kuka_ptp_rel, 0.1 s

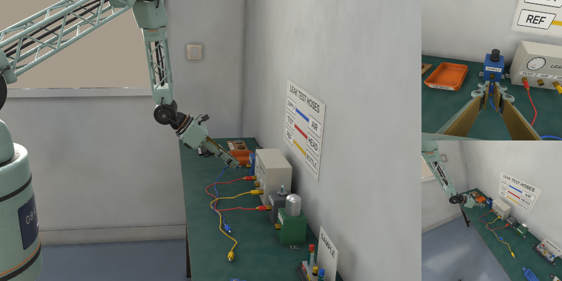R joints -50 64 107 57 -45 -10, 754 550 67, 77 -1 -64, -1 -100 0, 14. Torso joints 265. Base. Camera 506 -1045 708, 9 94 -32, 100 -10 1

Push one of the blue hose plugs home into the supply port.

PTP_REL {A1 0.07, A2 -0.02, A3 -0.02, A4 -0.04, A5 0.05, A6 -0.04}
GRIP(0.4)
